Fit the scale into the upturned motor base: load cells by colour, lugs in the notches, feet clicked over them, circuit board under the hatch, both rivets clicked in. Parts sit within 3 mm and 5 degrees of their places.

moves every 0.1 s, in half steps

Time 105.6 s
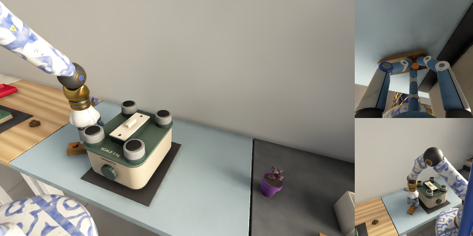C535 R425616372500600500586500450014t500488645i515507646m486507646e407496317

R500478500i489496495
R502458500
R502440498500502500500
R504424496
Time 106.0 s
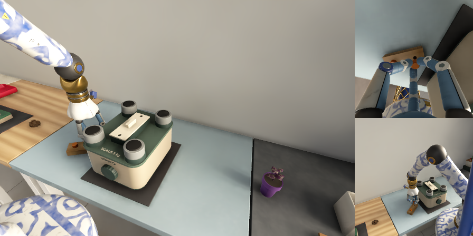C535 R425607372500600500586500449014t500488645i515507646m486507646e408492312

R511414493500502500500
R519412485
R528416478498502500500e522470450
R538424471
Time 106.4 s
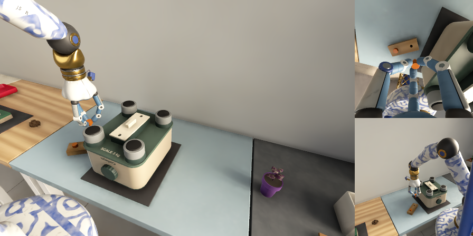C535 R429588369500600501585500448014t500488645i515507646m486507646e413484300

R547434465498502500500t500504498m511497495
R557444458
R564454453498502500500
R568468449
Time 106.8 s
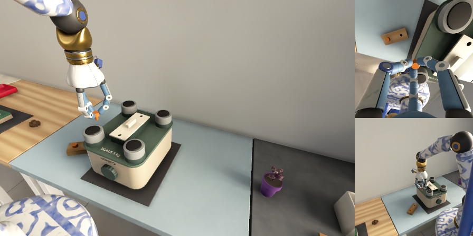C535 R441575360500600500585501447014t500488645i515507646m486507646e423478288

R570478449500502498500
R568486449
R564492451498502500500
R551496464
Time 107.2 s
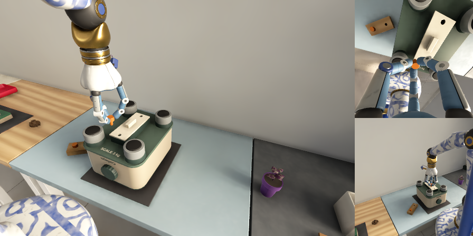C535 R456572349500600501584501446014t500488645i515507646m486507646e433476278

R532498476498502498500
R515500487
hold
hold
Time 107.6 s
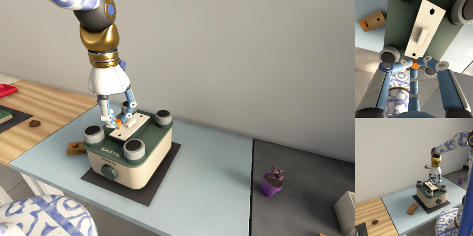C535 R461572345500600500583500445014t500488645i515507646m486507646e435475276

hold
R500508502
R498518504
R498522504
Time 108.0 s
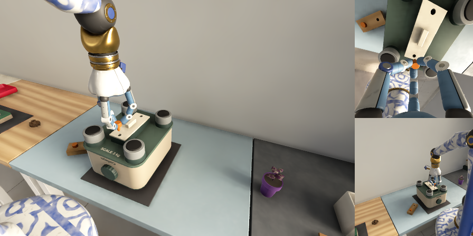C535 R461574346501600500584499445014t500488645i515507646m486507646e434475278

R500520502
R500516500
R500514502
R500514500
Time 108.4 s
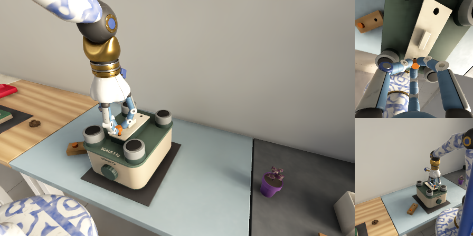C535 R461578346500600500583500445014t500488645i515507646m486507646e432476281

R500514500i488497495
R500514500
R500512500t500503498i491498496m508497496
R500508500t500501500i497499499m503499499
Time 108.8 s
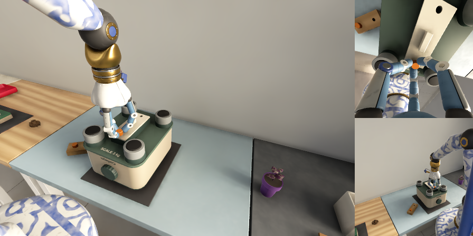C535 R461581346500600500583500445014t500488645i515508646m486507646e430476283

Rt500499500i501500500m499500500
Rt500498500i501500500m499501500
Rt500498500i502501500m499501500
Rt500497500i502501500m498501500
Rt500497500i503501500m498502500
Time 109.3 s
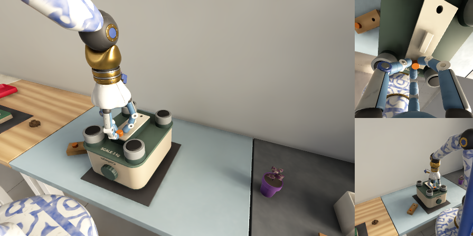C535 R461581346501600500583500445019t500486645i517509646m484508646e430476283

Ri502501500
Rt500496501i500501500
Rt500496501
hold
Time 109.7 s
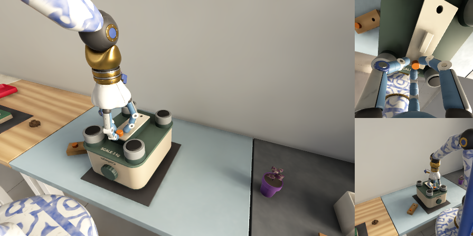C535 R461581346501600500583500445025t500481646i518510646m482510646e430476283

hold
R500484500t500499500
R496470502t500497500i502502500m498501500
R475468510500492502500
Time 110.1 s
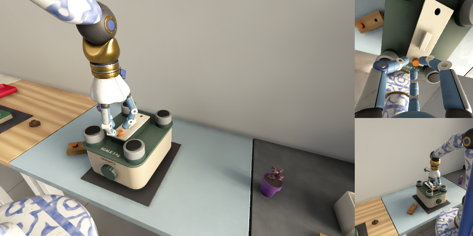C535 R459577346500600500584500446027t500478646i519511646m481510646e432476281

R450474522500484502500
R429486533500482500500
R417500538500482500500
R411508539500482500500e460506529
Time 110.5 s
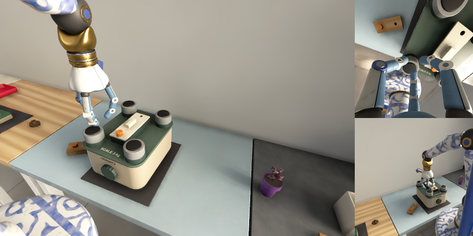C535 R443575354500600500591500458030t500477646i520512646m480511646e429476282

R411514539500482500500
R415522540500480502500
R419532538500480502500
R423544536502482502500
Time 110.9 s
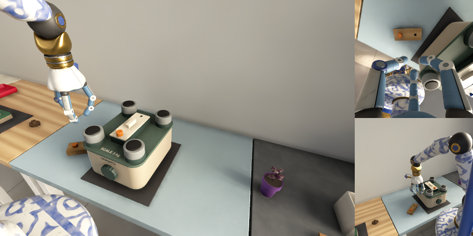C535 R424581362501600499596499472030t500477646i520512646m480511646e418479290

R427554533502482502500
R440568528502482500500
R454578523502482500500
R469580516502482502500
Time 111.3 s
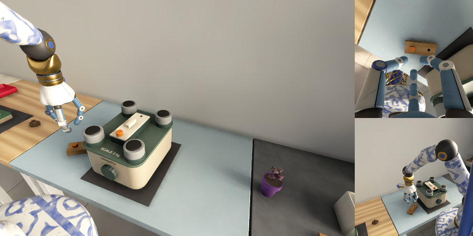C535 R411597368501600500599499486030t500477646i520512646m480511646e408486301

R483576509502480502500
R494560504502480502500
R498540502500484502500
R500520500500490500500
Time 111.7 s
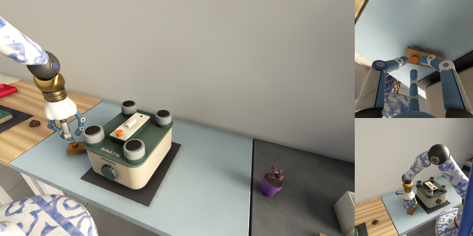C535 R409608369500600499600500499030t500477646i520512646m480511646e405491309

hold
hold
hold
R504510496
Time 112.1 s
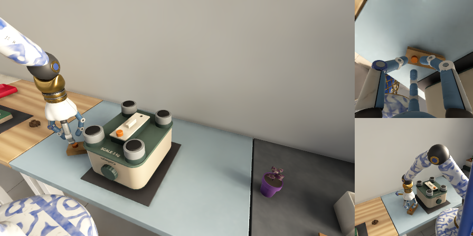C535 R409609369500600500600500500030t500477646i520512646m480511646e405491309

R504520494
R504524496
R504522496
R502520498
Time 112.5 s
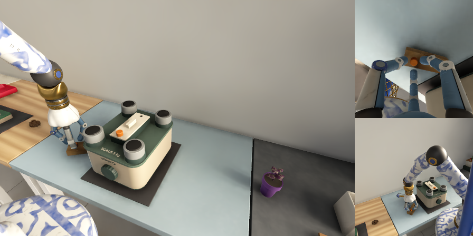C535 R410614368500600500600500500030t500477646i520512646m480511646e405493311

R500518500
R500512500
hold
hold
Rt500505500i496497500m504498500
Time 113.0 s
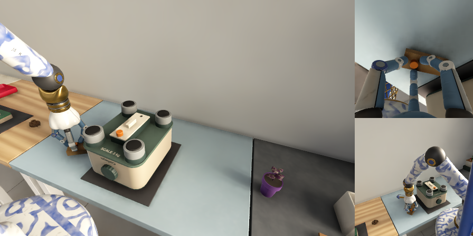C535 R410616368500600500600500500030t500477646i520512646m480511646e404494313

Rt500510500i492495500
Rt500504500i496498500m504498500
Rt500504500i496498500m504498500
Rt500503500i497498500m504498500
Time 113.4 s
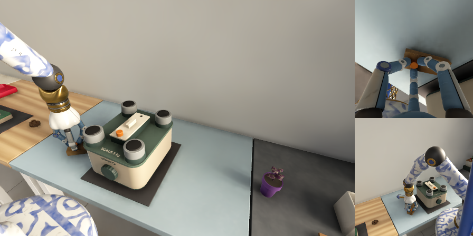C535 R410616368500600500600500500018t500484646i515509646m484509646e404494313

Rt500501500i499499500m502499500
Rt500502499i496498498m504498498
Rt500505497i492495495m508496495
Rt500508496i490494494m510494494
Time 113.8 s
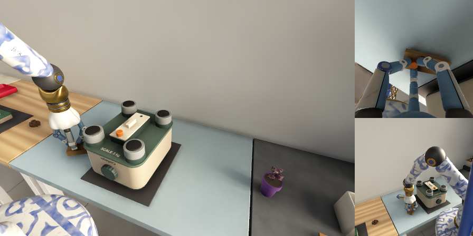C535 R410616368500600500600500500015t500485646i513507646m486508646e404494313

hold
hold
hold
R500490500
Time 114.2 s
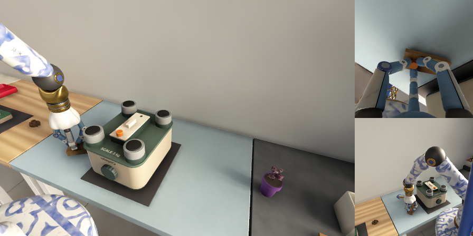C535 R410616368500600500600500500014t500485646i513507646m486507646e404494313

R500478500m509496496
R502458500500498500500e502484474
R502440500e507476464
R510422499500498500500e519468459
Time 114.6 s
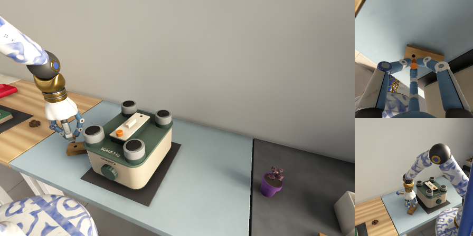C535 R411605368500600500600500501014t500486646i513507646m486508646e406490307

R520412502500496500500e527466456
R534412501e533470460
R548418500498496500500e535476467
R562426503
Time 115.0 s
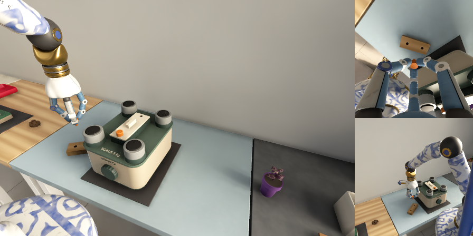C535 R420586368500600500600500504014t500486646i513507646m486508646e413483298

R572438503498498500500
R582450502500496500500
R588460501
R592468503500496498500
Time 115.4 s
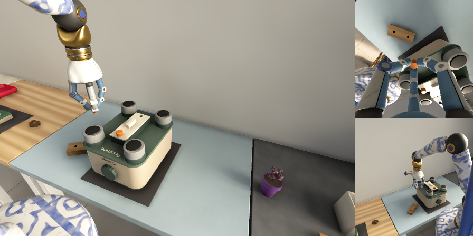C535 R438575368499600501600501506014t500486646i513507646m486508646e421481295

R594476503498496498500
R594484501
R594490501500498500500
R590492503500496500500
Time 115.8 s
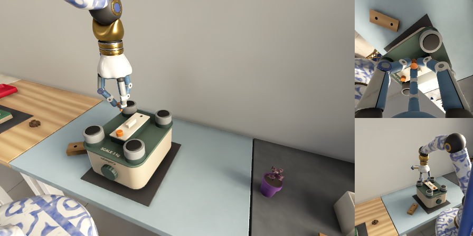C535 R459572369499600500600501509014t500486646i513507646m486508646e426482299

R580496502500496498500
R560498501500496498500
R542498501
R522500502
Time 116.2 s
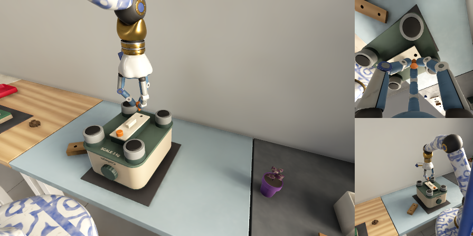C535 R472571369500600500599500511014t500486646i513507646m486508646e430484304

hold
hold
hold
hold
R500508500
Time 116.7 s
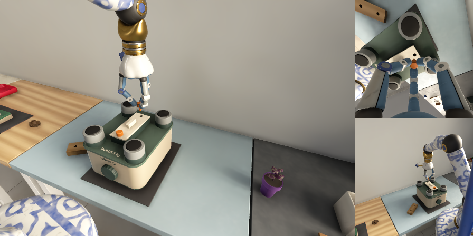C535 R472571369500600500599500511014t500486646i513507646m486508646e430484304

R500518502
R500522504i491496495m509495495
R500520502
R500516500
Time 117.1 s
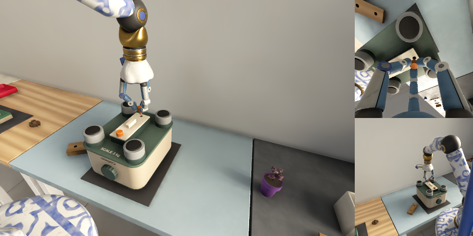C535 R472576370500600500599500511014t500486646i513508645m486507646e430485306

R502514500
R500514500
R500514500
R500514500
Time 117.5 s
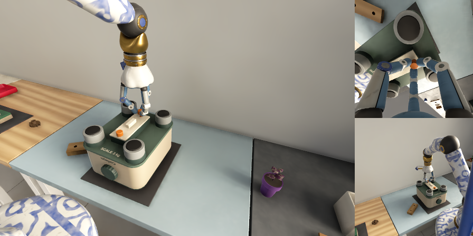C535 R472579370500600500599500511014t500486646i513508645m486507646e430485308

R500514500t500505497i494496497m506496497
Rt500502499i498499499m502499499
Rt500499500i501500500m499500500
Rt500499500i501501500m499501500
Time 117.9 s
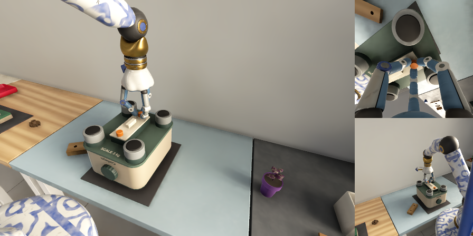C535 R472581370500600500599500511017t500484646i514508646m485508646e430486308

Rt500498500i501501500m499501500
Rt500497500i502501500m498501500
hold
Rt500498500
Rt500498500i502501500m499501500
